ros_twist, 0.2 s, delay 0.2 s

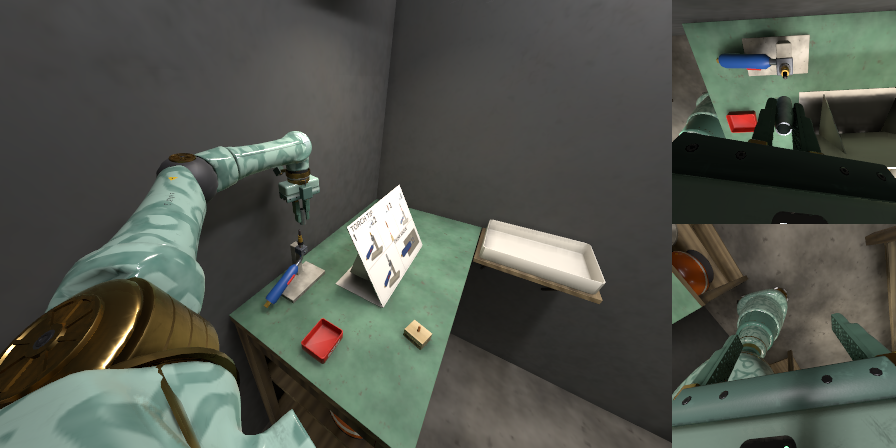R 314 -266 1237, 0 0 -100, 0 -100 0, 110. L 441 611 1142, 1 0 -100, 100 -5 1, 20. Base. Head 48 31. Camera 95 67 1503, 57 63 -52, 74 -67 0

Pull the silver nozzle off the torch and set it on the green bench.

right_twist: {linear: {x: 0.000, y: 0.000, z: 0.000}, angular: {x: 0.00, y: 0.00, z: 0.00}}
right_gripper: {position: 0.110}
left_twist: {linear: {x: 0.015, y: -0.193, z: -0.117}, angular: {x: -0.02, y: -0.02, z: -1.08}}
left_gripper: {position: 0.000}
cmd_vel: {linear: {x: 0.000, y: 0.000}, angular: {z: 0.00}}
head: {pan: 0.00, tilt: 0.00}
